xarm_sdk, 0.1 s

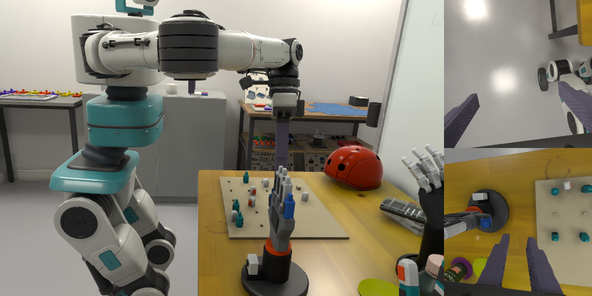R 444 -321 182, 1 -25 -97, 19 95 -24, 28. L 220 380 275, 0 0 -100, 0 -100 0, 128. Base. Camera 265 -973 432, 7 95 -29, 100 -5 5
right.set_servo_cartesian([443.8, -321.1, 181.9, -166.0, 3.0, 169.2])
right.set_gripper_position(185)
left.set_servo_cartesian([219.8, 380.5, 274.8, -180.0, 0.0, 0.0])
left.set_gripper_position(850)
base.move(0.0, 0.0, 0.0)

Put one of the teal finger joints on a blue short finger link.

right.set_servo_cartesian([452.2, -307.8, 172.0, -168.9, -1.1, 188.2])
left.set_servo_cartesian([219.9, 380.5, 274.6, -180.0, 0.0, 0.0])
base.move(-0.2, -0.1, 0.0)
